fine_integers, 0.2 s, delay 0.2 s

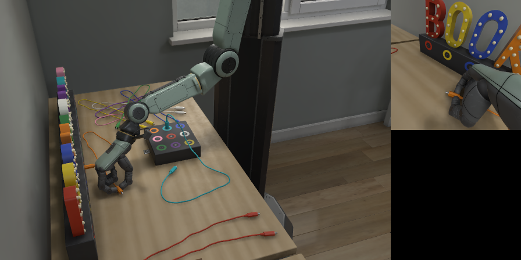R 521 -306 2, 24 24 -94, 71 -70 0, 0, tips 22 42 128, 25 67 130, 8 53 80, -13 49 72. Base. Camera 1377 190 840, -81 -22 -53, -26 97 -1
52092,-30556,204,-27392,-11464,-4784,0,2208,4178,12788,2534,6706,13003,790,5254,7981,-1348,4906,7162,0,0,0

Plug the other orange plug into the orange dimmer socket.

52056,-30539,3331,-27459,-11396,-4544,52,2356,4975,12444,2553,5992,12715,790,5304,7566,-1349,5056,6766,5,0,1
